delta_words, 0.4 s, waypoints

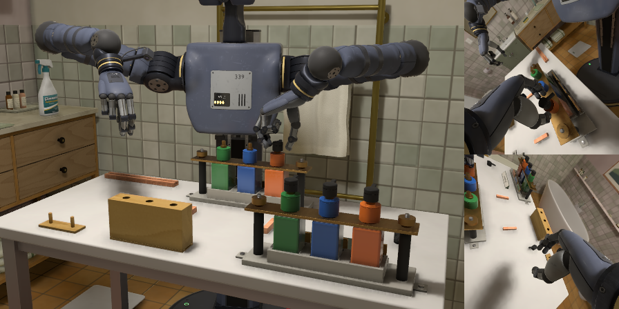R -258 234 1230, 0 100 0, 39 0 -92, 39, tips 15 20 124, 24 73 125, 6 74 126, -10 41 66, -22 39 60. L 109 265 1201, -2 100 1, 89 3 -45, 38, tips 15 -20 124, 24 -73 125, 6 -74 125, -10 -40 66, -21 -39 59. Base. Camera 1277, 0 24 97, 100 0 0

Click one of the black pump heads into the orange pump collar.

R right 0 open 1t500500500i500500500m500500500r500500500l500500499 L left 2 up 1 tipnear 1 tipright 2 open 1t500500500i500500500m500500500r500500500l500501500 B500500500
